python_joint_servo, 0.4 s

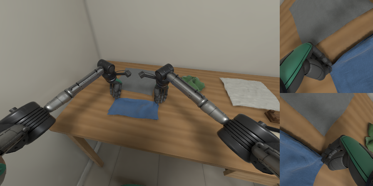R joints 57 10 -55 67 36 -86 46, 554 -30 889, -37 2 -93, 93 -6 -37, 0, tips 15 42 123, 22 54 126, 3 51 125, -13 47 122, -28 49 110. L joints 54 31 -48 72 47 -82 23, 566 207 888, -38 3 -93, -92 7 38, 0, tips 15 -35 123, 21 -47 125, 4 -44 123, -12 -47 122, -28 -50 110. Torso joints 324. Base. Head 7 41. Camera 106 10 1384, 71 9 -70, 12 -99 -1
right.servo_j([0.996, 0.178, -0.960, 1.163, 0.624, -1.505, 0.798])
right.gripper.move(0.000)
right.move_thumb(0.015, 0.042, 0.123)
right.move_index(0.022, 0.054, 0.126)
right.move_middle(0.003, 0.051, 0.125)
right.move_ring(-0.013, 0.047, 0.122)
right.move_little(-0.028, 0.049, 0.110)
left.servo_j([0.936, 0.537, -0.844, 1.258, 0.818, -1.425, 0.402])
left.gripper.move(0.000)
left.move_thumb(0.015, -0.035, 0.123)
left.move_index(0.021, -0.047, 0.125)
left.move_middle(0.004, -0.044, 0.123)
left.move_ring(-0.012, -0.047, 0.122)
left.move_little(-0.028, -0.050, 0.110)
torso.move(0.324)
base.move(0.000, 0.000, 0.000)
head.move(0.122, 0.722)

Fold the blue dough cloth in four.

right.servo_j([0.996, 0.177, -0.960, 1.156, 0.622, -1.498, 0.795])
right.move_thumb(0.019, 0.069, 0.109)
right.move_index(0.020, 0.035, 0.117)
right.move_middle(0.004, 0.044, 0.121)
right.move_ring(-0.013, 0.049, 0.122)
right.move_little(-0.028, 0.051, 0.110)
left.servo_j([0.938, 0.531, -0.845, 1.244, 0.816, -1.416, 0.397])
left.move_thumb(0.019, -0.065, 0.110)
left.move_index(0.019, -0.031, 0.117)
left.move_middle(0.005, -0.039, 0.120)
left.move_ring(-0.012, -0.049, 0.122)
left.move_little(-0.028, -0.051, 0.110)
head.move(0.119, 0.722)
